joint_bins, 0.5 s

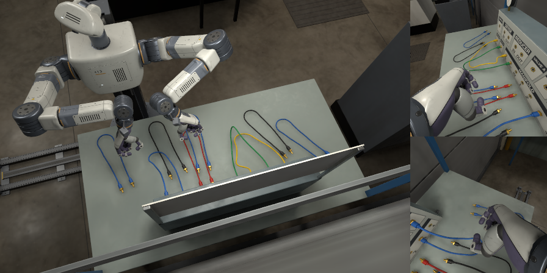R joints 114 11 -92 99 -91 99 1, 517 34 214, 39 43 -81, 13 -90 -41, 14, tips 17 27 106, 18 68 108, 6 44 75, -10 40 66, -21 39 60. L joints 135 45 -121 117 -92 99 -9, 516 270 213, 47 -9 -88, 14 -97 18, 15, tips 17 -26 106, 17 -68 108, 6 -43 74, -10 -40 66, -21 -39 59. Torso joints 652. Base. Camera 981 174 1350, -37 13 -92, 27 96 2

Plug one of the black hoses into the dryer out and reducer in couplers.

128 127 128 128 128 128 128 38 128 128 128 128 128 128 128 128 128 128 128 128 128 128 128 128 129 128 129 127 128 128 39 128 128 128 128 128 128 128 128 128 128 128 128 128 128 128 128 129 70 128
